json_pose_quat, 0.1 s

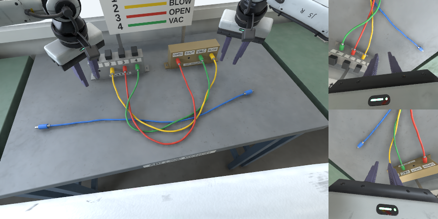R 577 -298 113, 22 -12 -97, 51 86 1, 36. L 537 190 113, 18 17 -97, -71 70 -1, 36. Base. Head -7 57. Camera 139 -8 500, 54 -6 -84, -12 -99 0
{"right": {"position": [0.577, -0.298, 0.113], "rotation": [0.122, 0.260, 0.957, -0.031], "gripper": 0.036}, "left": {"position": [0.537, 0.190, 0.113], "rotation": [0.116, -0.383, 0.915, 0.043], "gripper": 0.036}, "base": [0.000, 0.000, 0.000], "head": [-0.120, 1.000]}

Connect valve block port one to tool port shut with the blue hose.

{"right": {"position": [0.556, -0.318, 0.111], "rotation": [0.120, 0.327, 0.937, -0.039]}, "left": {"position": [0.512, 0.235, 0.111], "rotation": [0.108, -0.453, 0.883, 0.054]}, "head": [-0.119, 0.998]}
